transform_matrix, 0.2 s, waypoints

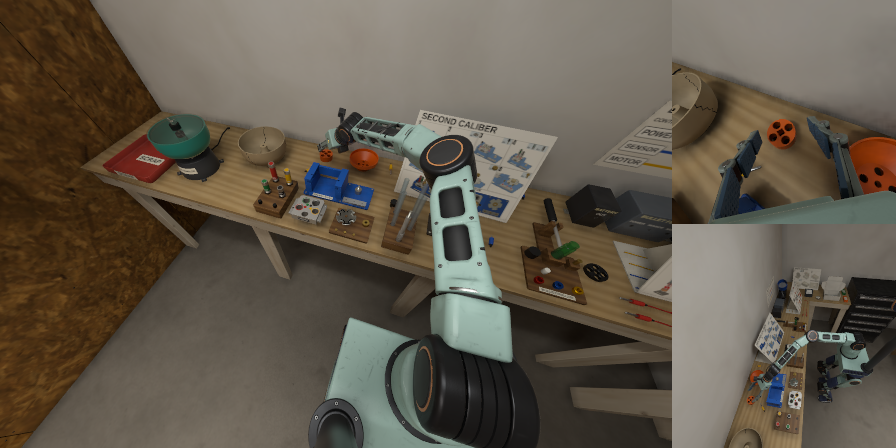R 757 438 82, 54 45 -71, 64 -77 0, 80. Base. Camera -12 158 678, 54 18 -82, 32 -95 0
matrix: 0.547 0.640 0.540 0.757 0.451 -0.768 0.454 0.438 0.705 -0.005 -0.709 0.082; gripper: 0.080
base: 0.000 0.000 0.000

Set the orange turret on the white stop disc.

matrix: 0.549 0.634 0.545 0.757 0.446 -0.773 0.451 0.437 0.707 -0.004 -0.707 0.079
